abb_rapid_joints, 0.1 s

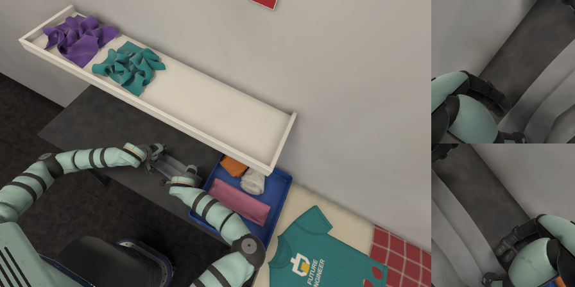R joints 86 47 -89 104 64 -75 108, 545 -78 847, 0 1 -100, 100 10 0, 24, tips 13 22 104, 17 58 105, 4 60 105. L joints 54 32 -44 101 57 -99 82, 557 81 848, 1 0 -100, -99 14 -1, 31, tips 13 -18 104, 18 -61 105, 4 -61 105. Torso joints 216. Base. Camera 268 -220 1776, 45 11 -89, 46 -88 12
T_ROB_R: MoveAbsJ [86.3,46.5,-88.5,104.1,63.6,-75.3,108.0], vmax, fine, tool0;
T_ROB_R: g_MoveTo 24.5;
T_ROB_R: Set_thumb [12.9,21.9,103.9];
T_ROB_R: Set_index [17.4,58.0,104.8];
T_ROB_R: Set_middle [3.5,60.0,104.9];
T_ROB_L: MoveAbsJ [54.3,32.3,-44.1,100.6,56.5,-98.8,81.7], vmax, fine, tool0;
T_ROB_L: g_MoveTo 30.8;
T_ROB_L: Set_thumb [12.9,-17.9,104.0];
T_ROB_L: Set_index [17.5,-61.2,104.9];
T_ROB_L: Set_middle [3.6,-61.5,104.9];
Set_torso [216.4];
Set_base [0.0,0.0,0.0];

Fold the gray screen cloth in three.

T_ROB_R: MoveAbsJ [86.1,46.4,-88.6,104.0,63.1,-75.4,108.2], vmax, fine, tool0;
T_ROB_R: g_MoveTo 24.6;
T_ROB_R: Set_thumb [13.0,20.0,104.3];
T_ROB_R: Set_index [17.4,58.2,105.3];
T_ROB_R: Set_middle [3.5,60.4,105.3];
T_ROB_L: MoveAbsJ [54.2,32.3,-44.1,100.6,56.4,-98.7,81.7], vmax, fine, tool0;
T_ROB_L: g_MoveTo 31.2;
T_ROB_L: Set_thumb [13.1,-17.3,103.9];
T_ROB_L: Set_index [17.5,-61.4,105.0];
T_ROB_L: Set_middle [3.5,-61.5,104.8];
Set_base [0.0,0.2,0.0];
